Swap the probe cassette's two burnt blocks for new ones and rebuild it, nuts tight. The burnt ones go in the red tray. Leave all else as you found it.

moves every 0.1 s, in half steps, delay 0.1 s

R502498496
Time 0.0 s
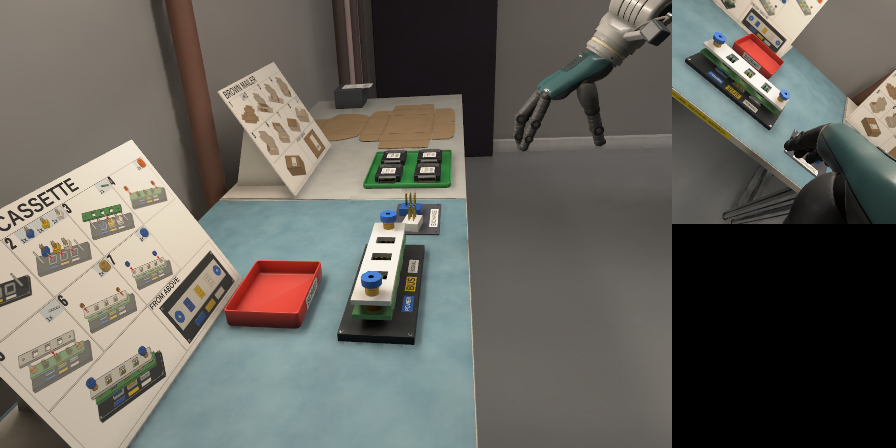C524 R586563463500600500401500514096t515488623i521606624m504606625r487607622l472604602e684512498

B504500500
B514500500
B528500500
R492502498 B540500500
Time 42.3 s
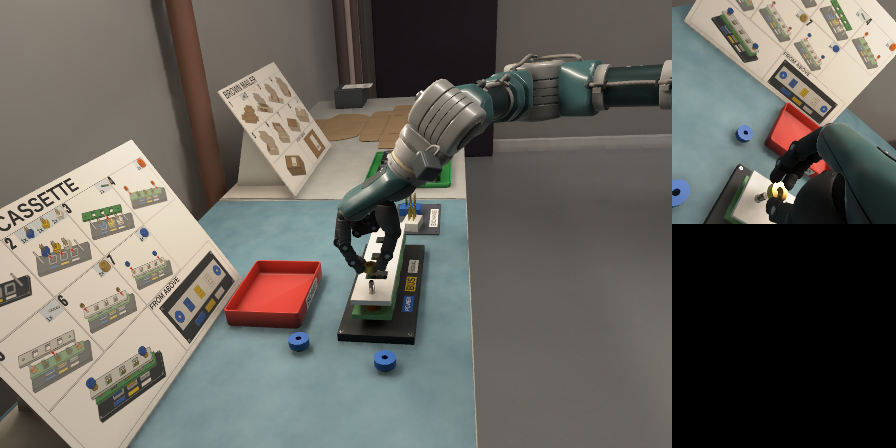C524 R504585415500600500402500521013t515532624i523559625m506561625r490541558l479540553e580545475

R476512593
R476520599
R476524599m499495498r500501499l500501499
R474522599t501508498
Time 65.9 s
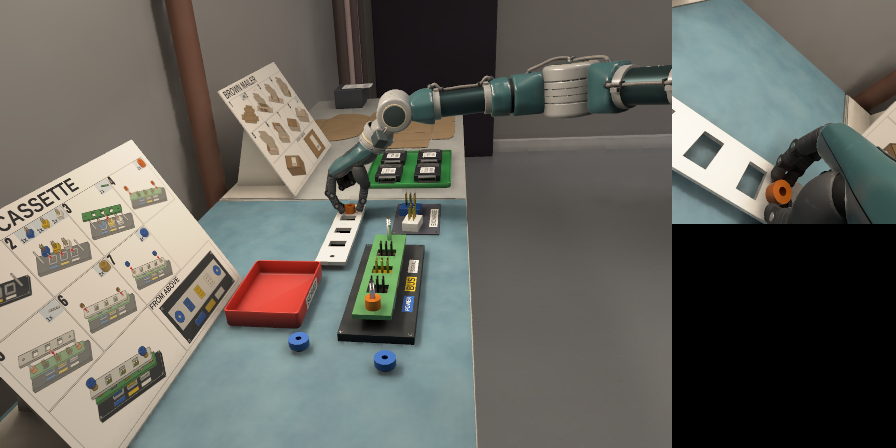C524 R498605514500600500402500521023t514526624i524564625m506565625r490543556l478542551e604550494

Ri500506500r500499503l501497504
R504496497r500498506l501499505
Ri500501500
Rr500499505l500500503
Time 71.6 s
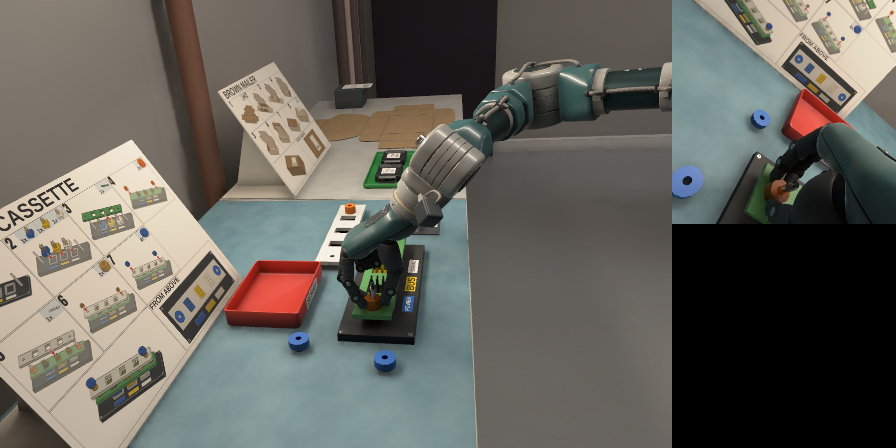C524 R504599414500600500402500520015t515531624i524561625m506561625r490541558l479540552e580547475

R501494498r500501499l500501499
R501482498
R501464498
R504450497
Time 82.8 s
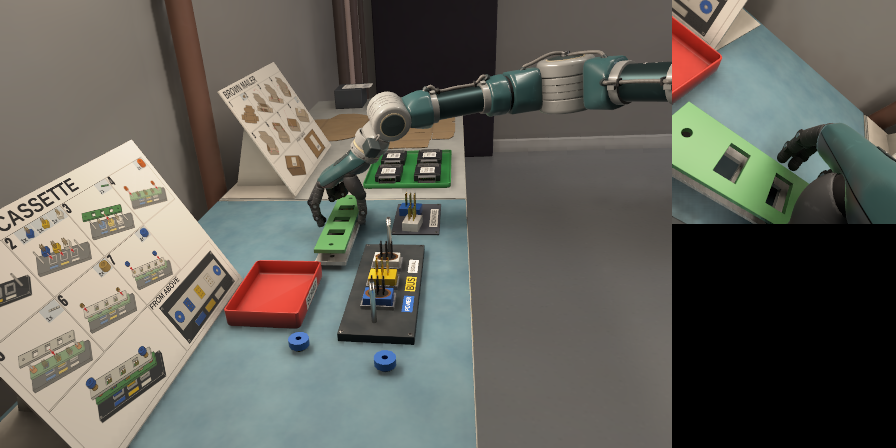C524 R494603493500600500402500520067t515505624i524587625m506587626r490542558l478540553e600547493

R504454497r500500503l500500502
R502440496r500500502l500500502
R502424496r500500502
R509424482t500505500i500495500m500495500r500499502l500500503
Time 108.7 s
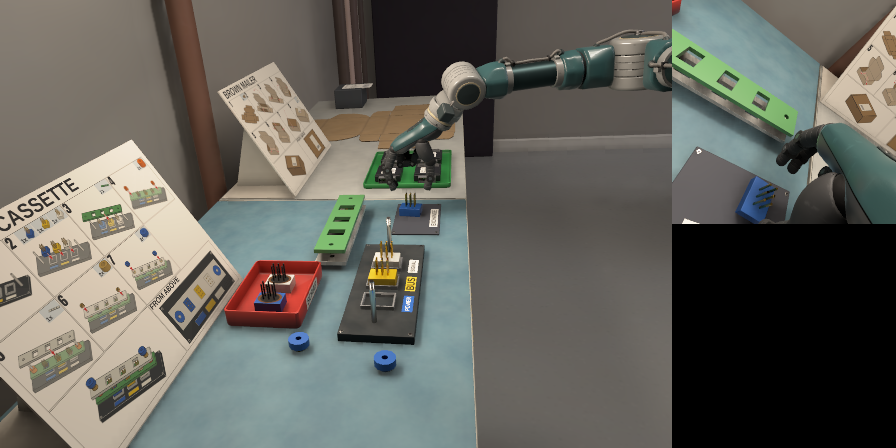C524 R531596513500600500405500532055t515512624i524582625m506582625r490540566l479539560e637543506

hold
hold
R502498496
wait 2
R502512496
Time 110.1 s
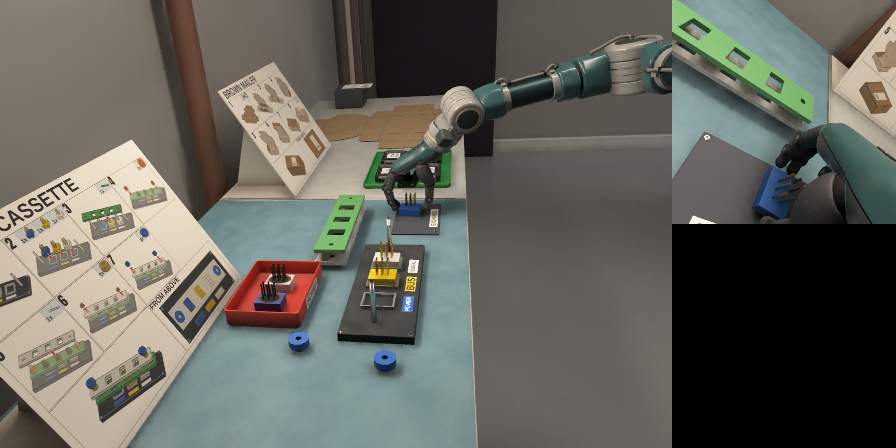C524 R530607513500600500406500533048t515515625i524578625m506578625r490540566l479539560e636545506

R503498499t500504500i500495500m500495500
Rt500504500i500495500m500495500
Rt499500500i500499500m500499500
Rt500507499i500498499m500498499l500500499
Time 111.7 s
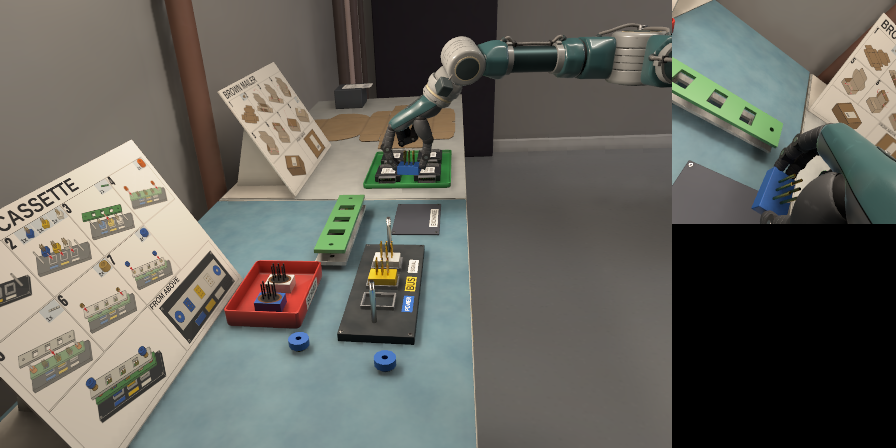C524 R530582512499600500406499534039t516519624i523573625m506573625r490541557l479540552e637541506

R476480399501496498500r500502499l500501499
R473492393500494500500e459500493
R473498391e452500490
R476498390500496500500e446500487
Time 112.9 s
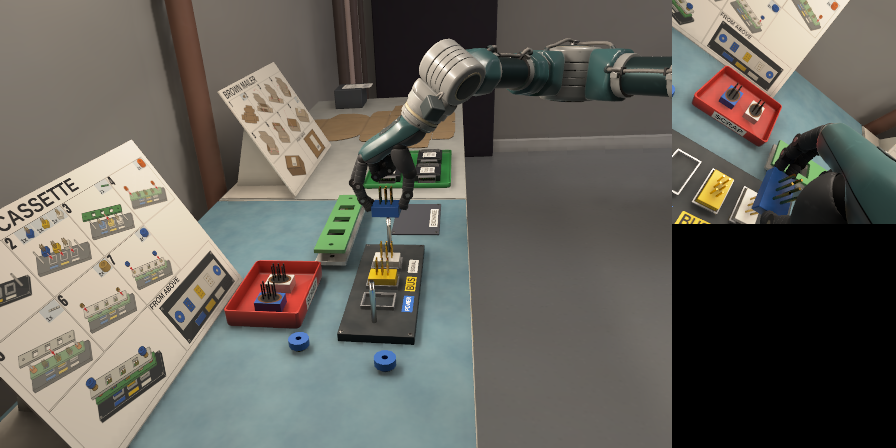C524 R513578447500600500403500525039t515519624i523573625m506573625r490543556l478542551e602543495

R475508396499496502500e433504447
R478522404499496502500e442512449
R488556438
R497586474
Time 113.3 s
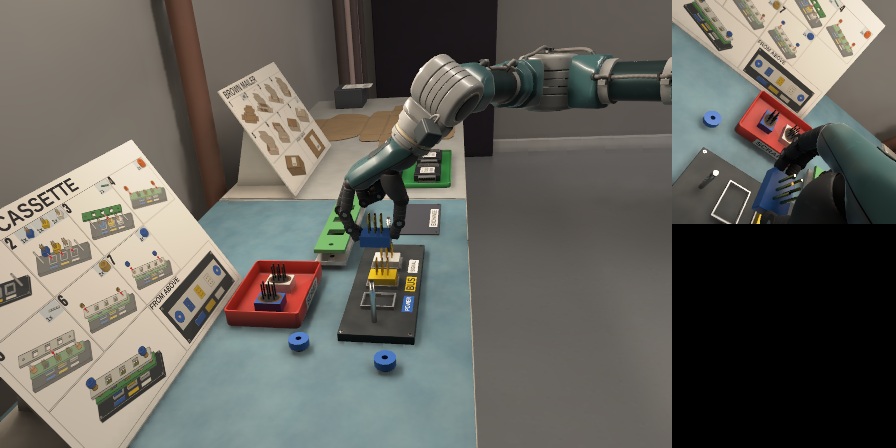C524 R507582427500600500402500522039t516519624i523573625m506573625r490543556l478542551e588544484

R502590496
R502572501
R503550499
R502534496
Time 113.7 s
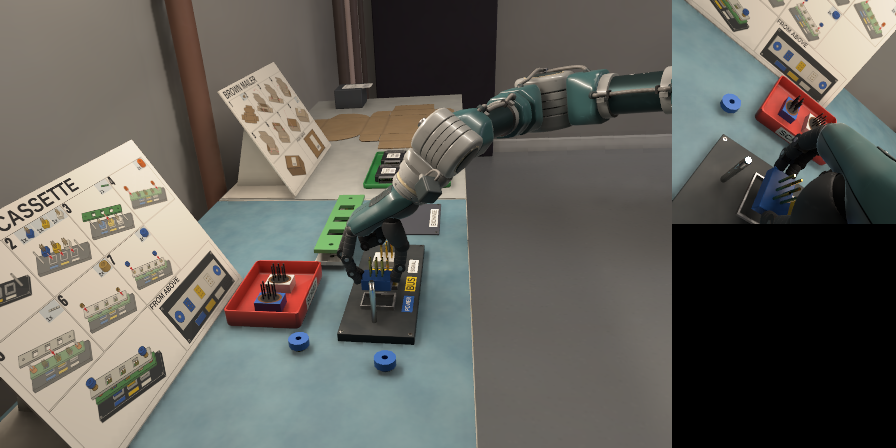C524 R507599426500600500402500522039t515519624i523573625m506573625r490543556l478542551e588552482

R502514496
hold
hold
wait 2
R501500498500498500500
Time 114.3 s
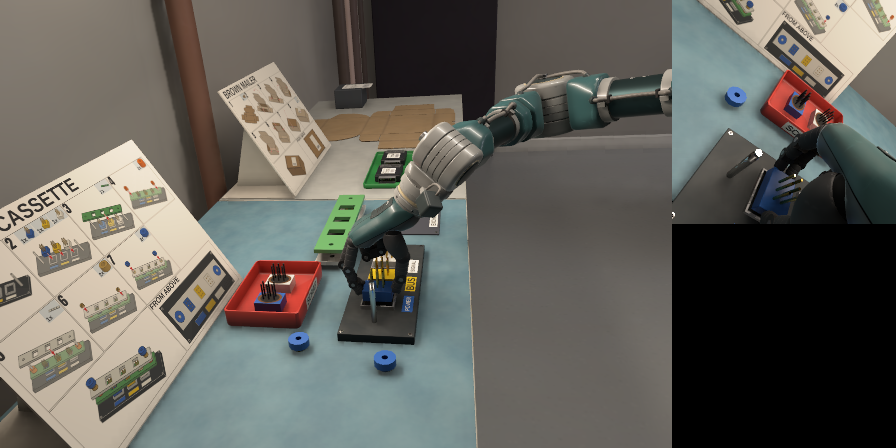C524 R507602426500600500402500522039t515519624i523573625m506573625r490543556l478542551e588554482

hold
R503504499
R503508499
R503510499
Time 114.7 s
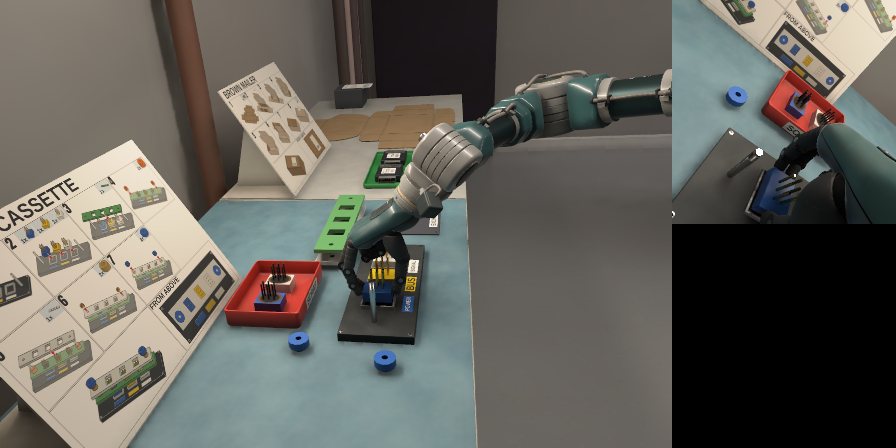C524 R507603426500600500402500521039t515519624i523573625m506573625r490543556l478542551e588554482

R501510498
R502510496e498498499
hold
hold
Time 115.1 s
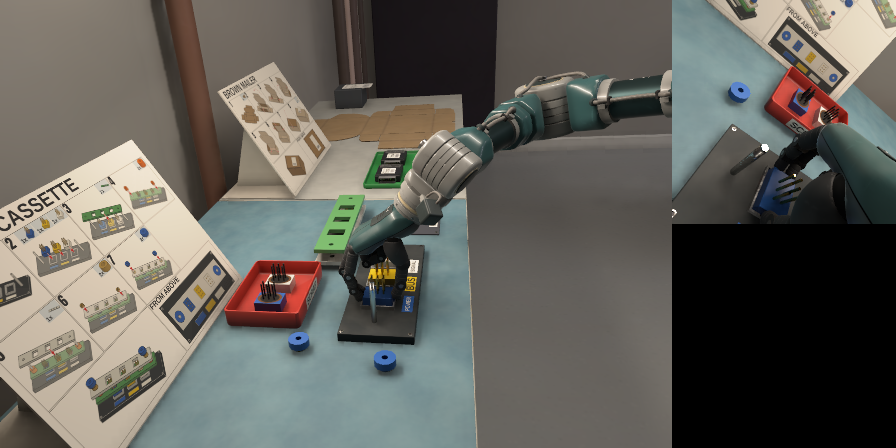C524 R507605426500600500402500521039t515519624i523573625m506573625r490543556l478542551e588555482

R503498499
hold
Rt500511498i500494499m499494498
R501498498t500503500i500499500m500499500
R501496498t500499500i500501500m500501500
Rt500499500i500502500m500501500
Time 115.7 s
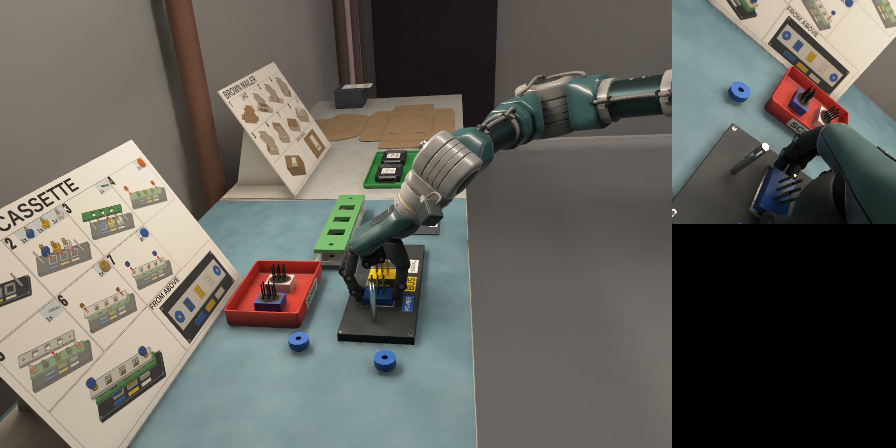C524 R507605426500600500402500521040t515519624i524574625m506574625r490543556l478542551e589555482

Rt500498500i500502500m500502500
Rt500498500i500502500m500502500
Rt500494500i500506500m500506500r500499502l500499501
Rt500495500r500497503l501497503
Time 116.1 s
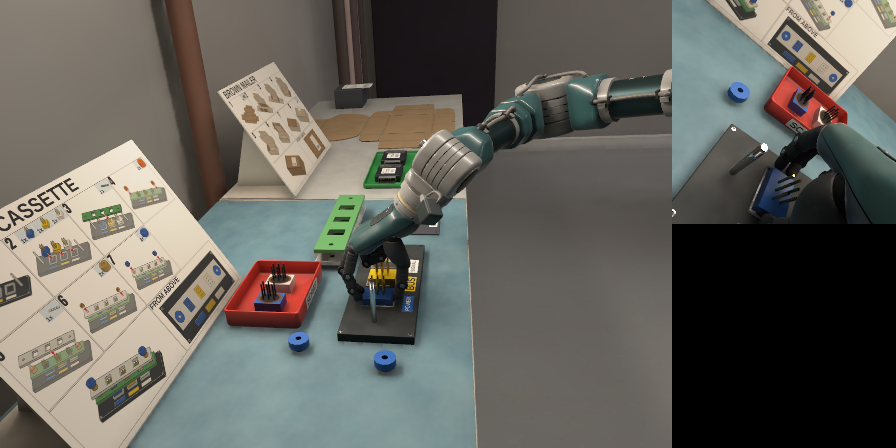C524 R507605426500600500402500521045t515516625i524576625m506576625r490543556l478542551e588555482

R502492496t500497500m500504500r500498506l501498505
R502482496r500499504
R504466497l500500502
R503452499r500500502l500500502
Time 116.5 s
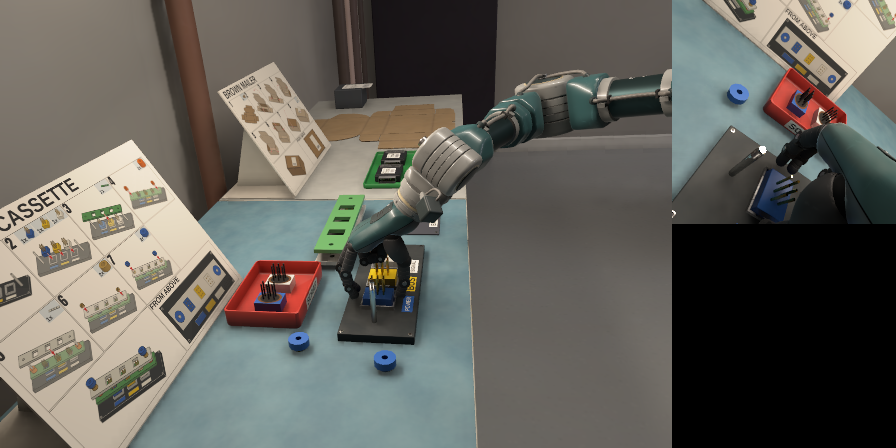C524 R507603426500600500402500521055t515512625i524581625m506582625r490540562l479539556e588554482

R503444499
R501442498i500501500r500500502l500500502
R497446516t500494500i500506500m500506500r500500502l500500502
R492452543i500507500m500507500r500500502
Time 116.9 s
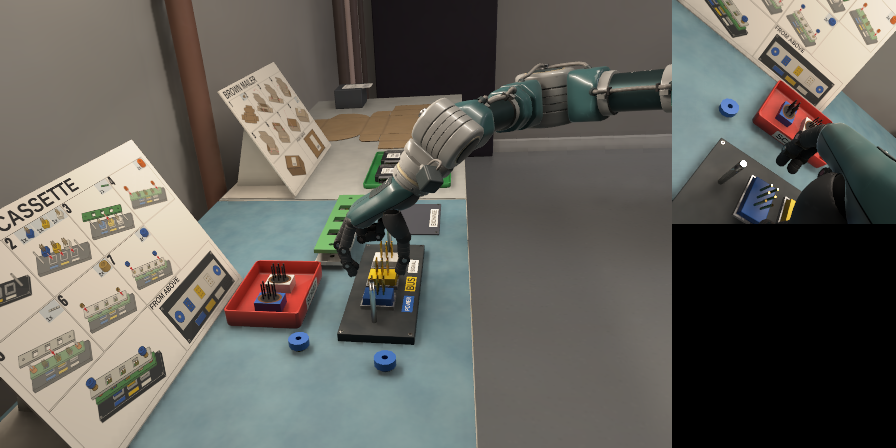C524 R507593426500600500402500521055t515512624i524582625m506582625r490540564l478539558e588550483

R486464573r500500502e530478530
R483480590e537484534
R480492599t500499500e538490532
R479498601
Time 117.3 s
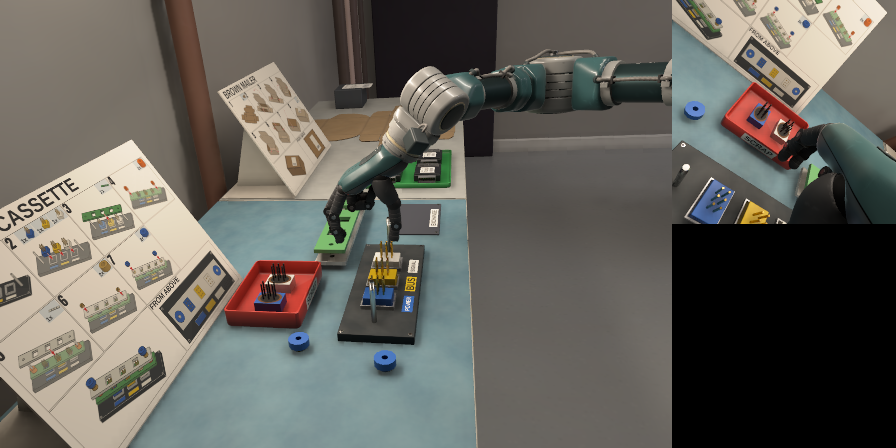C524 R504585440500600500402500521067t515506625i524588625m506588625r490540566l478539559e593546488

R481498602
R482498600
R481498602
R479500601
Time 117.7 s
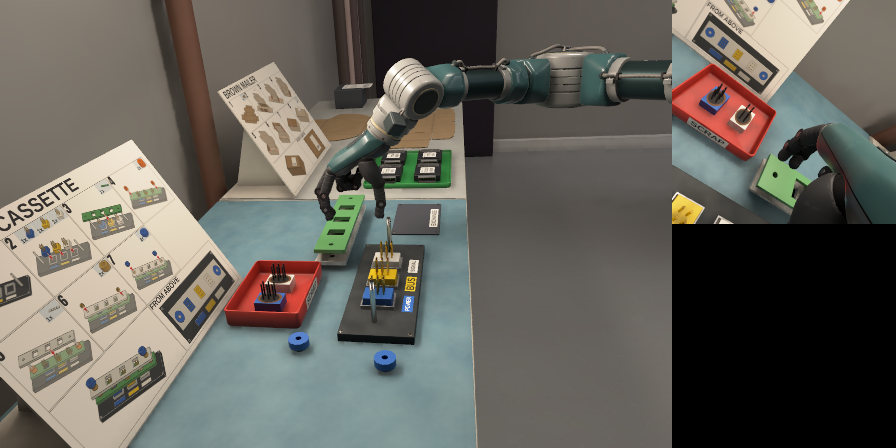C524 R500585462500600500402500521068t515505625i524588625m506588625r490540566l478539559e599545493

R480506599
R481516598e504502502
R484532583e501508498
R490548562e497516496
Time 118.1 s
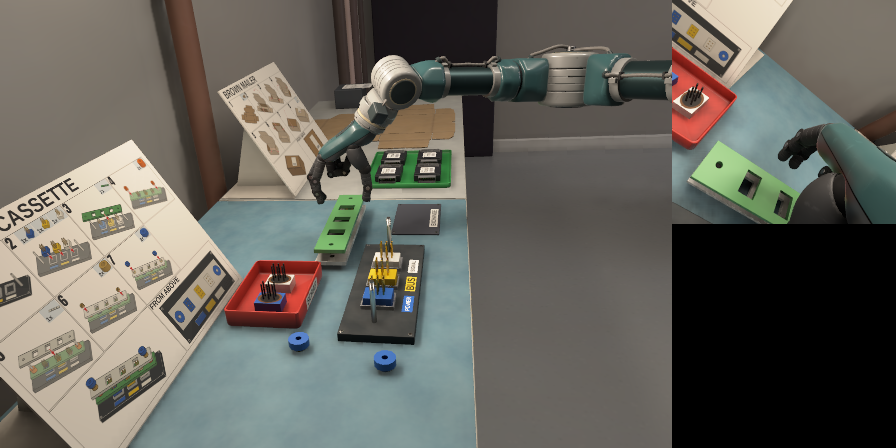C524 R496587483500600499402500521068t515505625i524588625m506588625r490540566l478539559e601546494

R494552535e496518496
R497542514
R500522500
R504510497
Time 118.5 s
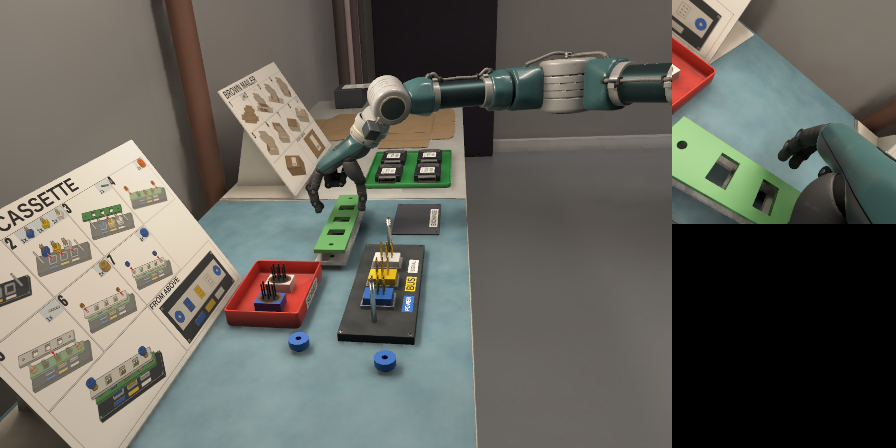C524 R494596493500600500402500521068t515505625i524588625m506588625r490540566l478539559e601548493

hold
hold
R502500496
R502508496
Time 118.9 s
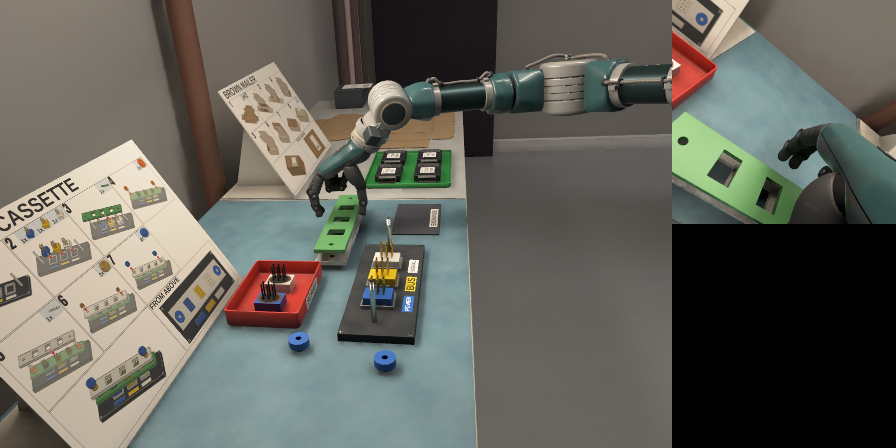C524 R494598493500600500402500521068t515505625i524588625m506588625r490540566l478539559e601549493

R502518496501498498500
R503520499
R503518499t500502500i500497500m500497500
R503512499t500505500i500495500m500495500
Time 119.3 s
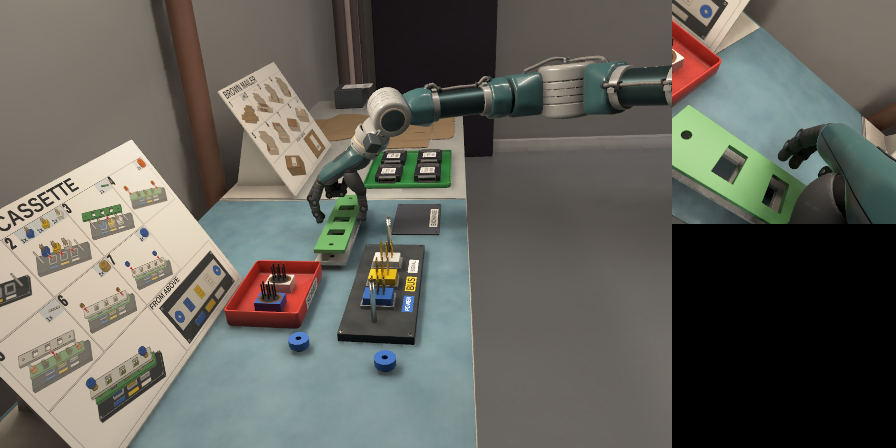C524 R494601493501600500402501520068t515505625i524588625m506588625r490540566l478539559e601550493

Ri500495500m500495500
Rt500504500i500495500m500495500
R502498496t500504500i500495500m500495500
Rt500504500i500495500m500495500
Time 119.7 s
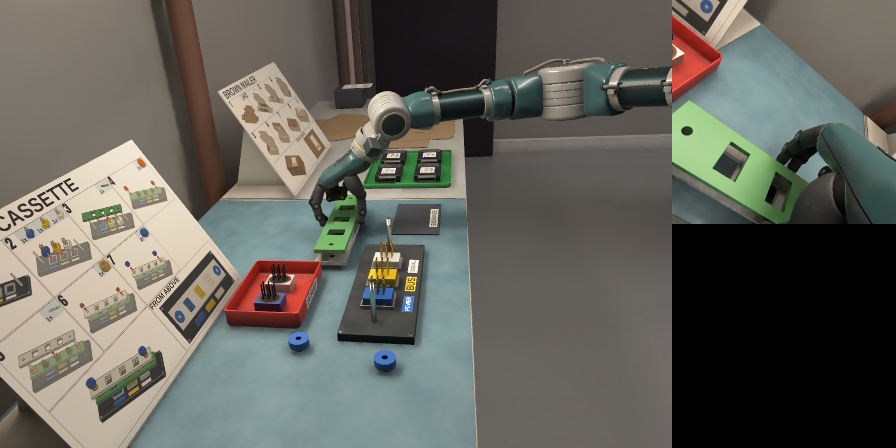C524 R494603493501600500402500520056t515510625i524582625m506582626r490540566l478539559e601551493

Rt500504500i500495500m500495500
Rt500505500i500498500m500498499
Rt501516498i499494499m500494498r500500497l501500498
Rt502526496i499490499m500490497
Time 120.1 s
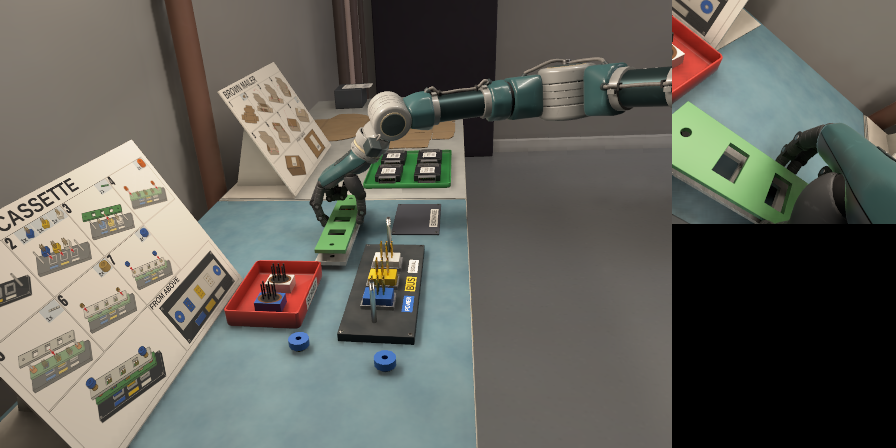C524 R494603493500600500402500520053t515511625i524579626m506579625r490540566l478539559e601551493

Rt502526495i499488498m500488497r500500497l501501497
Rt502527495i499486498m499486497r500500497
Ri499485498r500500497l501500498
R502496496r500500497l500500498
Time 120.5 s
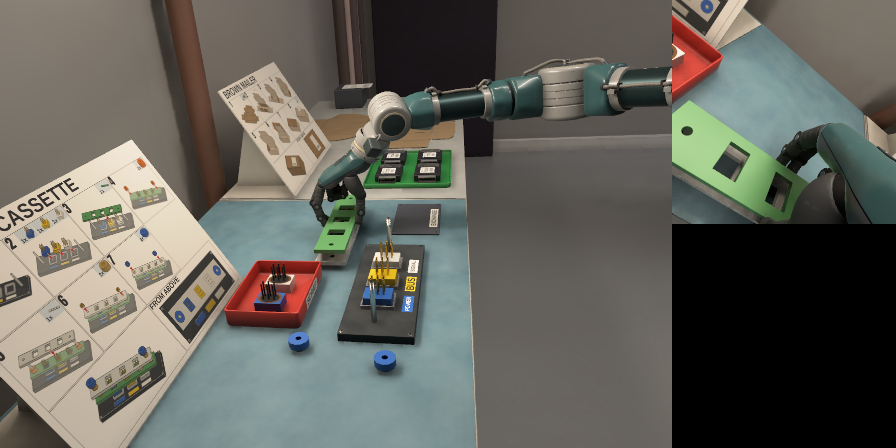C524 R494603493500600500402500520050t515514624i524579625m506579625r490540562l479540556e601551493

R504484497i499486498r500500497l500500498
R504468497
R503446495r500501497l500501498
R505432485
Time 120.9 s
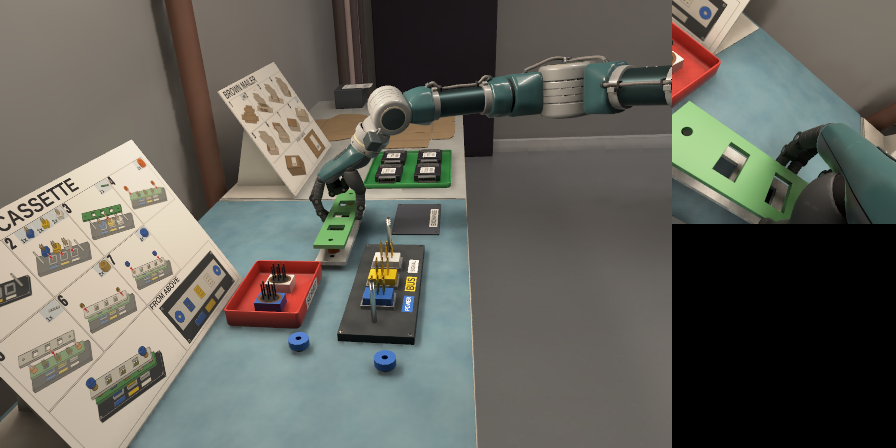C524 R494599493500600500402500520050t515513625i524578625m506579625r490540559l479540554e601550493

R513426460
R522432433r499501499l500501499
R528452411
R533474401500500500500e501488503
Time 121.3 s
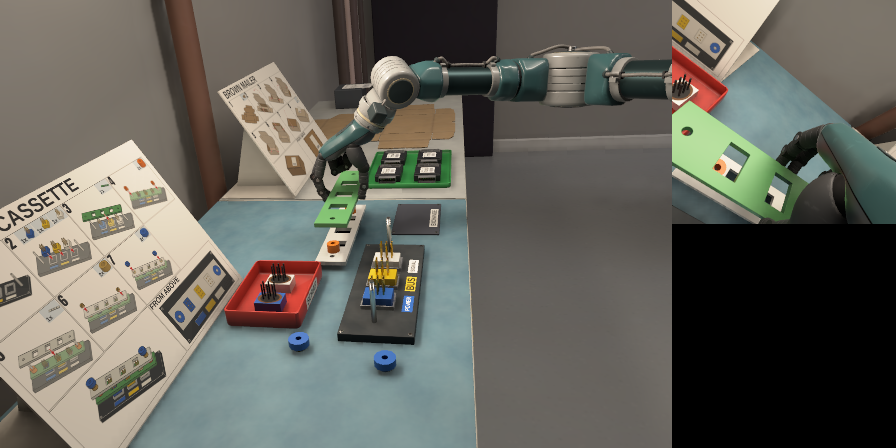C524 R497585483500600500402500520050t515513625i524578625m506579625r490541557l478541552e602546494

R536490395m500487497r500502499
R536496395
R535498392
R534502394
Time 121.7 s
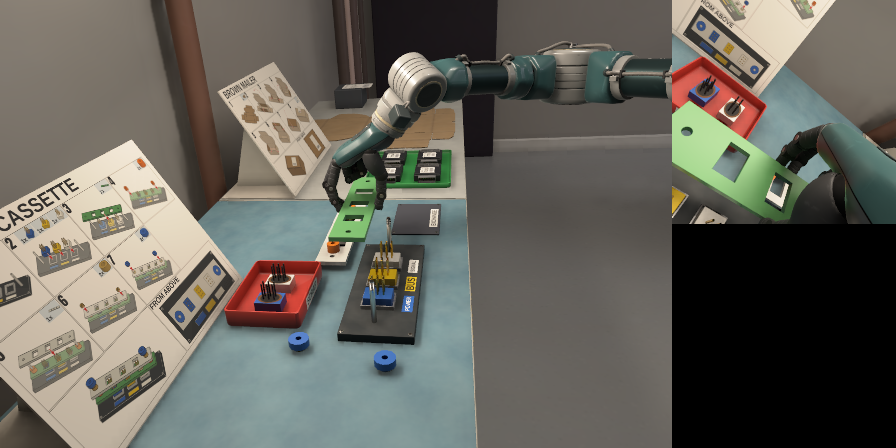C524 R503584462500600500402500520050t515513625i524578625m506579625r490543556l478542551e602544494

R530506403500500500500
R527514418
R519520443e486508488
R511522468e494504495
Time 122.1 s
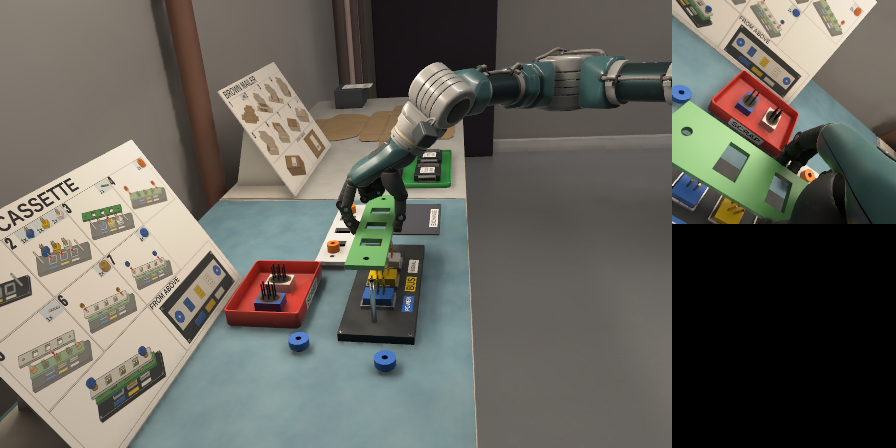C524 R509586443500600500402500520050t515513625i524578625m506579625r490543556l478542551e598546492

R504512487
R503504495
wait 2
R501500498
R501502498498500499500
